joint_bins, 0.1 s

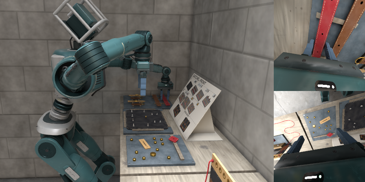R joints 140 62 -112 122 -59 97 -122, 333 -250 284, 0 0 -100, 0 100 0, 110. L joints 82 45 -96 45 95 -78 -90, 575 452 21, 0 -1 -100, -100 0 0, 38. Torso joints 321. Base. Camera 244 -1192 539, 7 96 -27, 100 -7 2

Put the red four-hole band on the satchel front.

128 128 128 128 128 128 128 255 128 128 128 128 128 128 128 50 128 128 128 128
